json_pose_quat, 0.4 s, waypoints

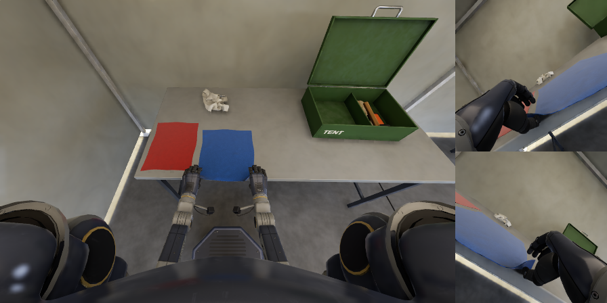R 415 -116 31, 71 2 -70, 70 3 71, 30, tips 15 25 124, 21 70 125, 4 71 125, -13 68 122, -28 70 109. L 416 140 29, 70 -5 -71, -71 5 -70, 29, tips 15 -25 124, 21 -68 125, 4 -70 125, -13 -68 121, -28 -70 109. Base. Head 0 57. Camera 101 0 723, 54 0 -84, 0 -100 0
{"right": {"position": [0.415, -0.116, 0.031], "rotation": [0.270, 0.641, 0.663, 0.276], "gripper": 0.030, "thumb": [0.015, 0.025, 0.124], "index": [0.021, 0.070, 0.125], "middle": [0.004, 0.071, 0.125], "ring": [-0.013, 0.068, 0.122], "little": [-0.028, 0.070, 0.109]}, "left": {"position": [0.416, 0.140, 0.029], "rotation": [0.258, -0.631, 0.676, -0.280], "gripper": 0.029, "thumb": [0.015, -0.025, 0.124], "index": [0.021, -0.068, 0.125], "middle": [0.004, -0.070, 0.125], "ring": [-0.013, -0.068, 0.121], "little": [-0.028, -0.070, 0.109]}, "base": [0.000, 0.000, 0.000], "head": [0.000, 0.996]}

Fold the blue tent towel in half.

{"right": {"position": [0.412, -0.117, 0.027], "rotation": [0.263, 0.644, 0.666, 0.270], "gripper": 0.018, "thumb": [0.015, 0.030, 0.124], "index": [0.021, 0.063, 0.125], "middle": [0.004, 0.062, 0.125], "ring": [-0.013, 0.063, 0.122], "little": [-0.028, 0.065, 0.109]}, "left": {"position": [0.413, 0.140, 0.026], "rotation": [0.254, -0.633, 0.678, -0.275], "gripper": 0.017, "thumb": [0.015, -0.031, 0.124], "index": [0.021, -0.062, 0.125], "middle": [0.004, -0.063, 0.125], "ring": [-0.013, -0.063, 0.121], "little": [-0.028, -0.065, 0.109]}, "head": [0.003, 0.994]}
